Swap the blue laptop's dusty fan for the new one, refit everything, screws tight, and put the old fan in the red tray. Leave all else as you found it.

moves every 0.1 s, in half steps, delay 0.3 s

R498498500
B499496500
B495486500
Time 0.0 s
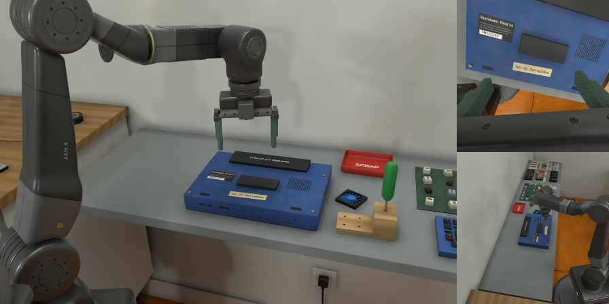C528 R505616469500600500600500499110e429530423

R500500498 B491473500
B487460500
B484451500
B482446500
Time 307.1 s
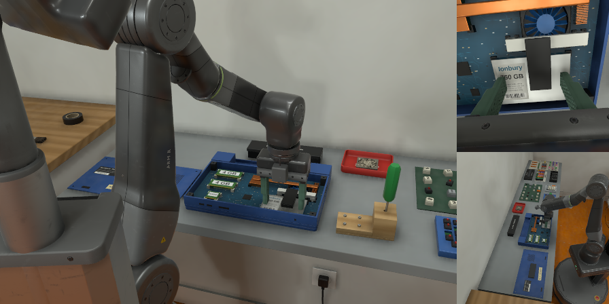C528 R524648455500600500594500466072e471530410

R498514500
R498502500
R498494500
R498492500
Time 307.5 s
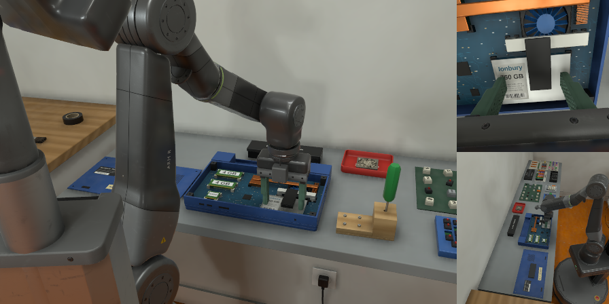C528 R524648455500600500594500466072e471530410

hold
R499496498
hold
R498500500500500500538
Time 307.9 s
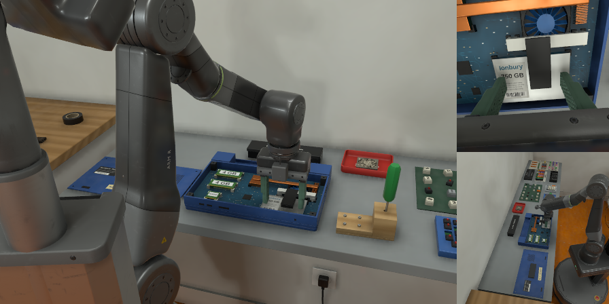C528 R524647456500600500594500466072e470530409

hold
hold
hold
hold
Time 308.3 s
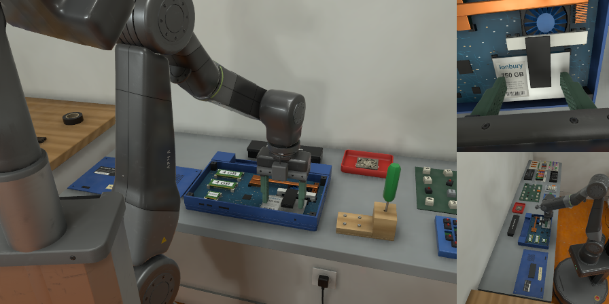C528 R524647455500600500594500466072e470529409

hold
hold
hold
hold
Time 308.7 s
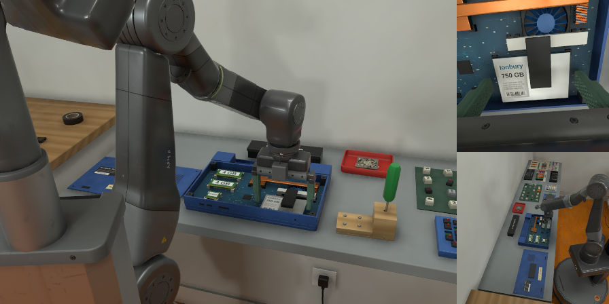C528 R524647455500600500594500466110e470529409

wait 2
R498504500
R498510500
R498514500
R500512500
R500506500
hold
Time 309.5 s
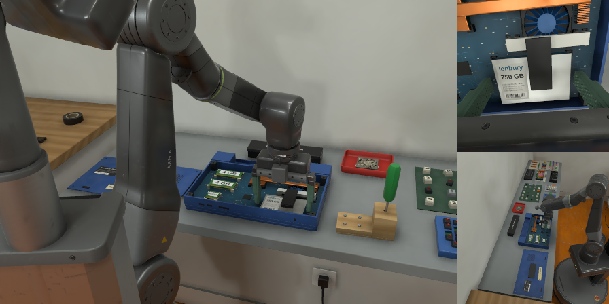C528 R524649455500600500594500466110e470530410

hold
R499498498500500500460
R499500498500500500460
R498500500500500500460
hold
R498498500500500500490
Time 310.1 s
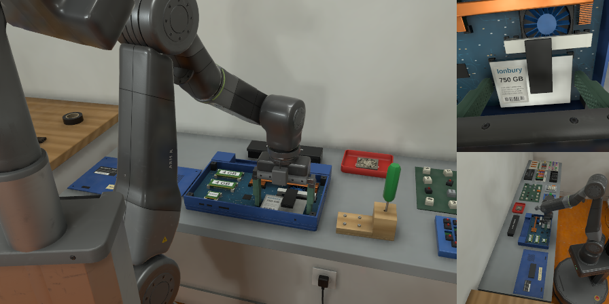C528 R524650455500600500594500466110e471530411

R498498500500500500490
R498498500500500500490
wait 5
R498496500
R498494500
hold
hold
R498494500500500500511
hold
hold
R498494500
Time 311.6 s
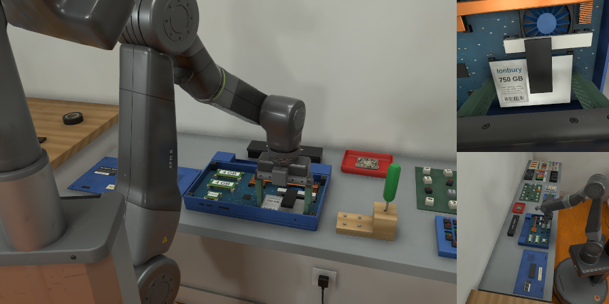C528 R524650455500600500594500466099e471530411

R498488500
R498474500
R496450501500502500500
R491426502500504500500
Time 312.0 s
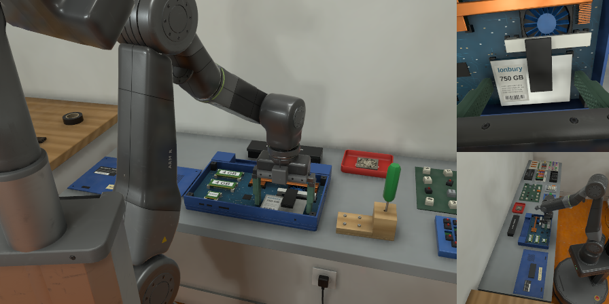C528 R524649455500600500594500466110e471530411

R473426512500512500500
R440448529500526500500
R416474542500538500500
R407492546500542500500
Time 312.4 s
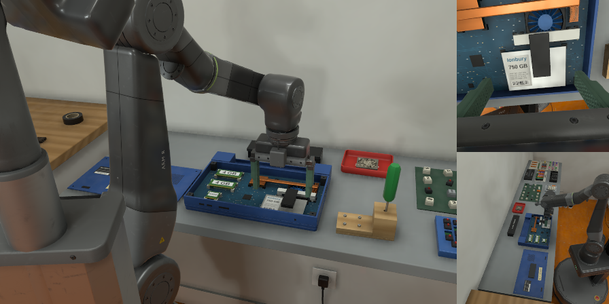C528 R523636456500600500593500464110e466528405

R407500546500544500500
R407502546500544500500
R405502547502544500500
R405502547501544502500
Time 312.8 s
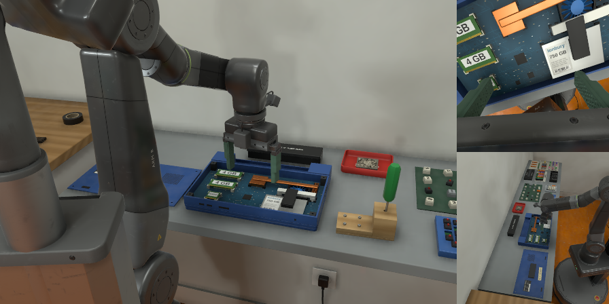C528 R507631464500600500582500442110e459527400

R407502548501544502500
R407504548502544500500
R405504547500544500500
R405502547500544502500
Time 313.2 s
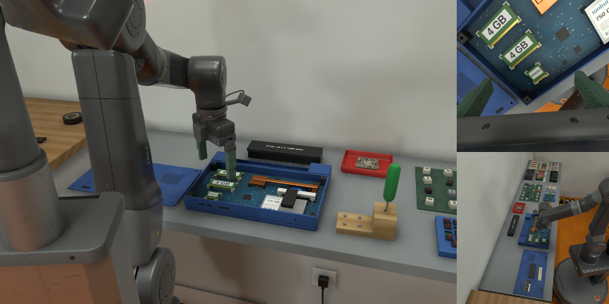C528 R484632475500600500554500416110e455526400

R407502548501544502500
R407504548502544500500
R407504548502544500500
R405502547500544502500
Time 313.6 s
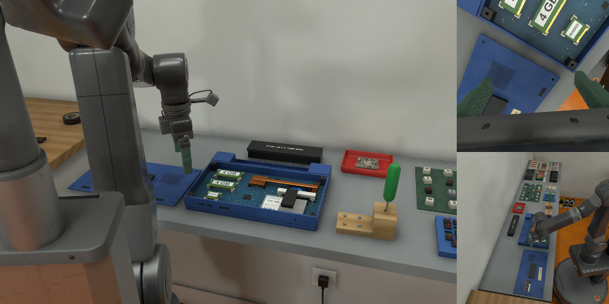C528 R463632485501600500523499403110e452527405

R409502546500542502500
R416502544502540500500
R430502535502534500500
R449502523501524502500
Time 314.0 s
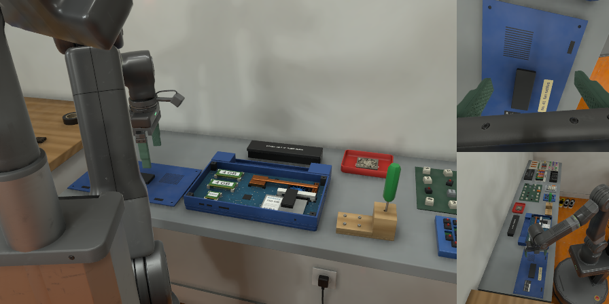C528 R444632494501600500493500400110e446529413

R472500514500514502500
hold
R500498500
R500498498502500500500
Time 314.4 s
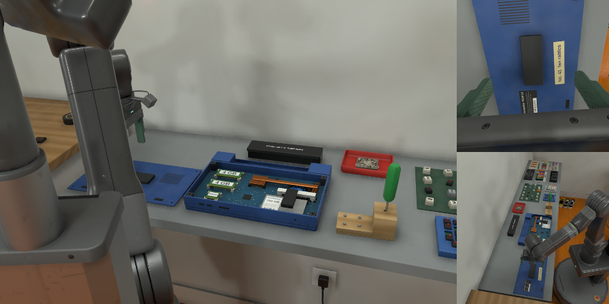C528 R428633502500600500467500406110e440532420

hold
hold
hold
hold
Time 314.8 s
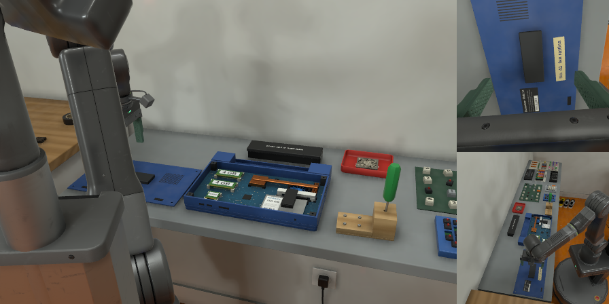C528 R427633503500600500466500406110e439532421

R505498497
hold
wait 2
R502510499500500500460
R503522497500500500460
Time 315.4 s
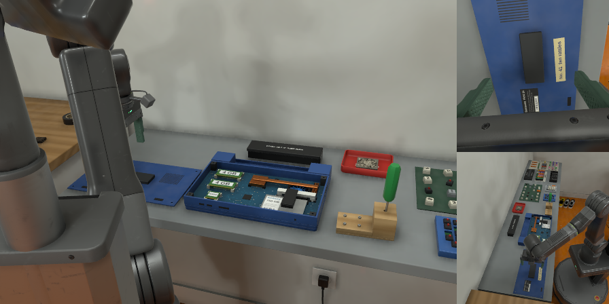C528 R428633503500600500466500406110e440532421

R503528497500500500460
R503528497
R503526497
R502526499500500500469
R502528499
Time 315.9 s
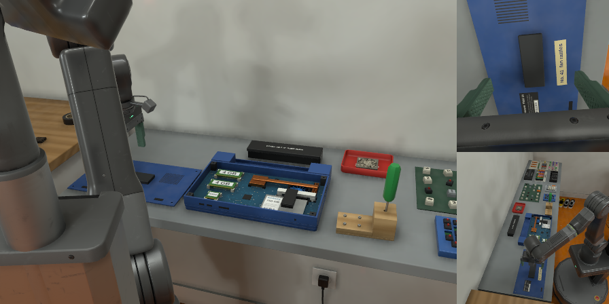C528 R428637502500600500466500406110e439533423

R502528499
R503526497
R500526498
R500524498
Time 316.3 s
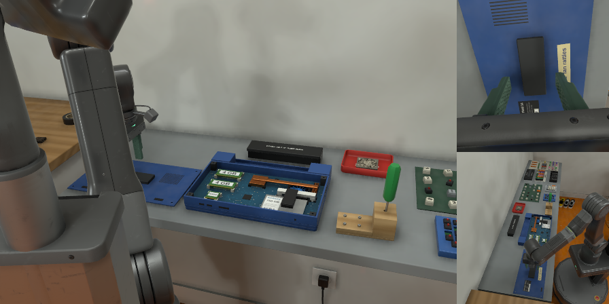C528 R428643502500600500466500406060e438534426

R500520498
R500518498
R500516498
R500510498
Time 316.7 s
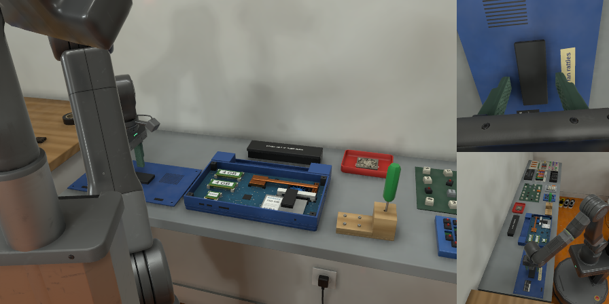C528 R428649502500600500466500406060e437535429

hold
hold
hold
R500498498500500500460
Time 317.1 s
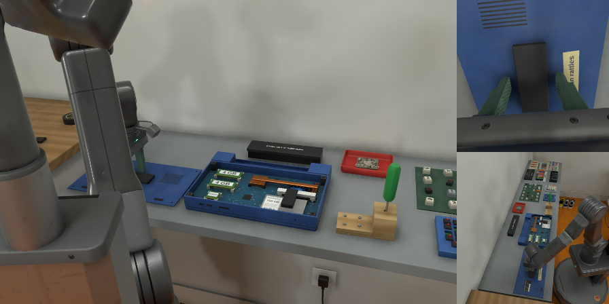C528 R428653502500600500466500406060e437536431

R500498498500500500460
R502498499500500500460
hold
R500498498502500500460
R500498498502500500490
R500488498500500500490
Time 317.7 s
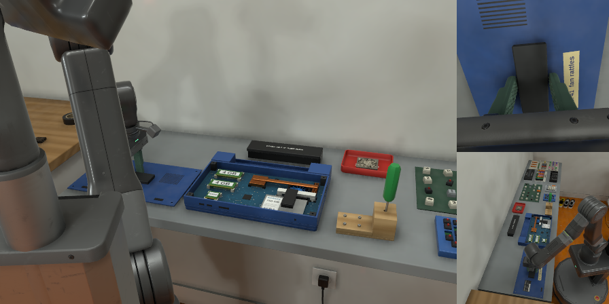C528 R429653502500600500466500406039e437536431

R500470498500500502490
R500442498
R502414499
R518410492
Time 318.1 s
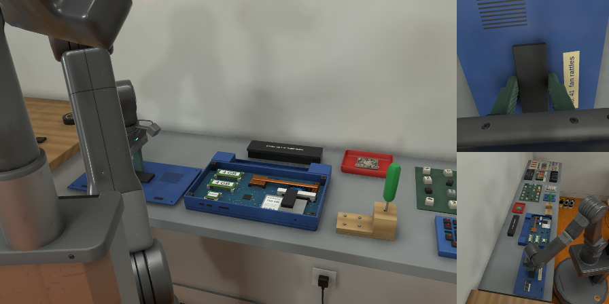C528 R429651502500600500466500406039e437536430

R550426481
R579452471
R595478463
R602494460500500498500
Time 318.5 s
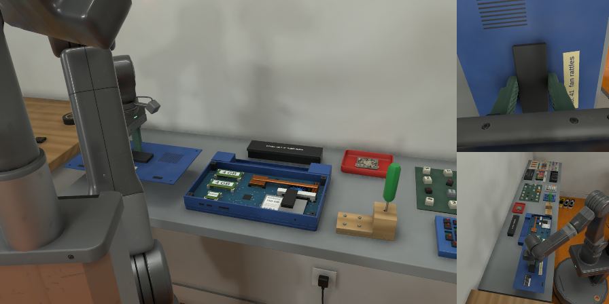C528 R432635501500600500466500406039e440532422

R604500461
R602500460
R602500460
R604498461
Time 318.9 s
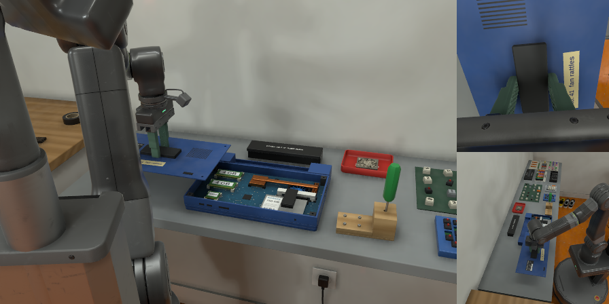C528 R453630494500600500466500406039e448529413

R604498461
R604498461
R604498461
R602500460
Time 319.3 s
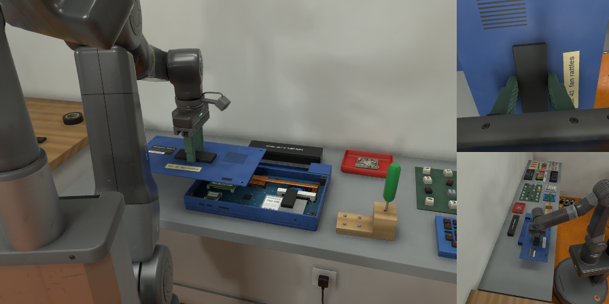C528 R476630485500600500466500406039e453528407

R602500460
R597508463
R587524469
R563536478
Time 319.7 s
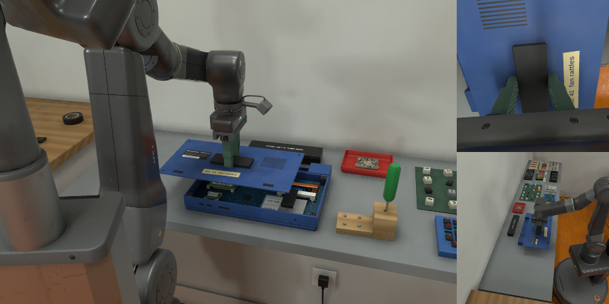C528 R499630477500600500466500406039e458527406

R531540489
R509530496
R500512500
hold
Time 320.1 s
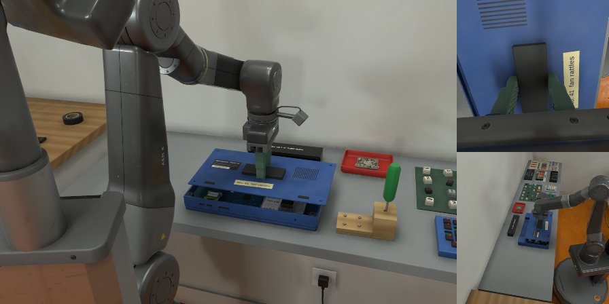C528 R515636471500600500466500406039e465529410

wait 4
R496498499
hold
hold
R498498500
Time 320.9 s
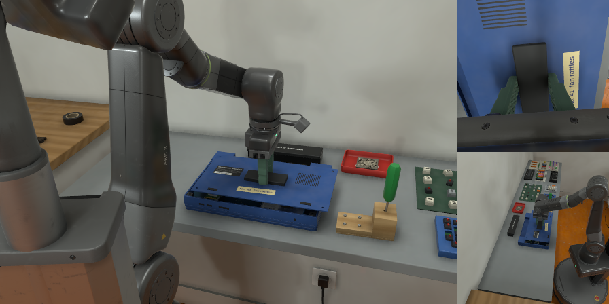C528 R516639471500600500466500406039e466530412

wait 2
R491504502
R482508506502500499500
R480510508
R482508506502500499500
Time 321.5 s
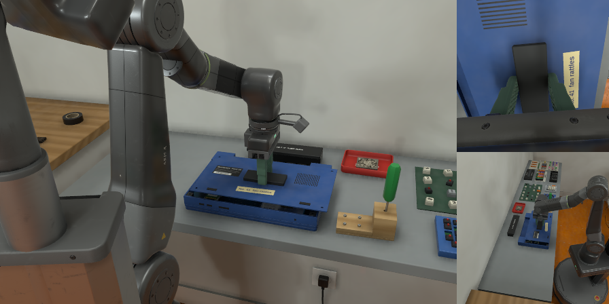C528 R515639471500600500466500406039e466530412

R489510504
R496510501502500500500
R498506500
R496502501
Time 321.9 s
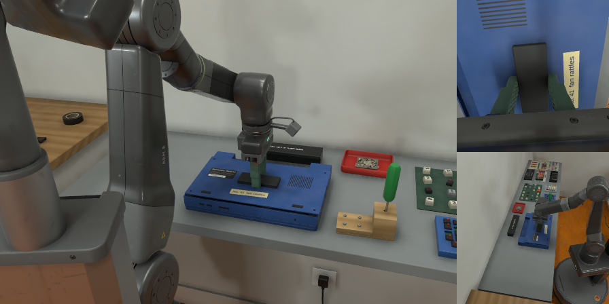C528 R511642473501600502466502406039e465530412

hold
R496502501
R496500499
R497500497
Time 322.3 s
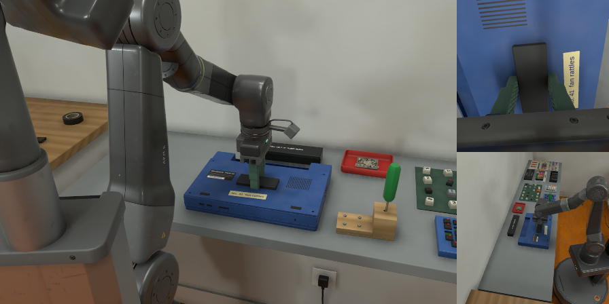C528 R511643473501600502466502406039e465530413

R497500495
R497500493
R497502495500500500500
R499502496498500500500
R499502498498500501500
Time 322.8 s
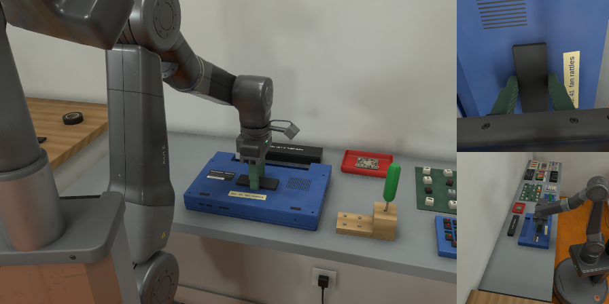C528 R511643473501600502466502406039e465530413

R499502498
R499502498500500500500
R500500500
hold
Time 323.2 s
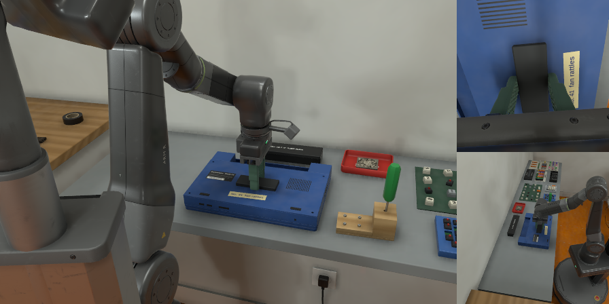C528 R511644473500600500466500406039e465530414

hold
R499502498500500500521
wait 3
R500500500
hold
R500496500
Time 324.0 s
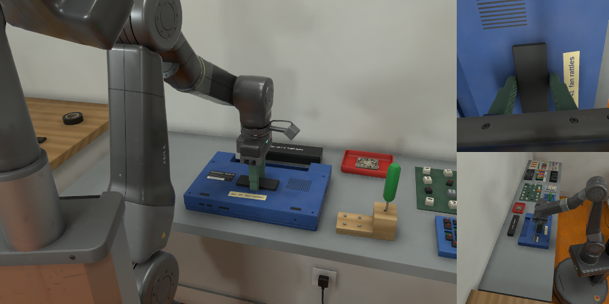C528 R511644473500600500466500406054e465530414

R499480498
R501462496
R518448484
R540446468500498500500
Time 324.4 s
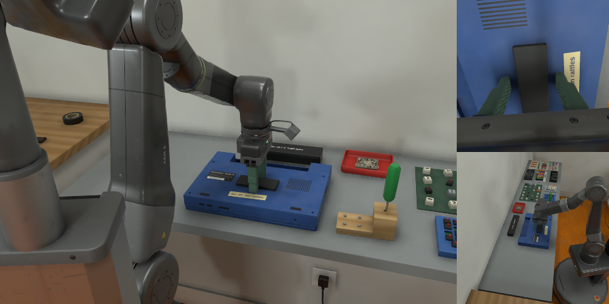C528 R511644473500600500466500406060e465530414

R561468451500496500500
R576498438498494500500
R583510435498494500500
R583512435500496500500
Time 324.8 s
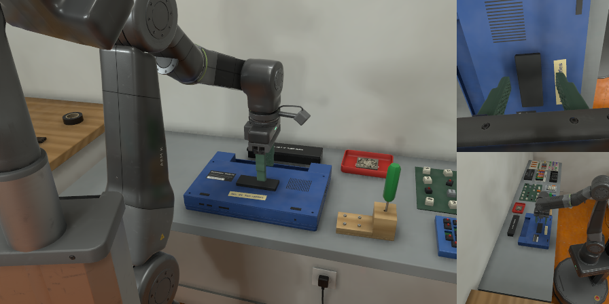C528 R517633468500600501467501406060e464528408

R583514433500496500500
R581514433500496500500
R579512436499496498500
R571512443499494498500
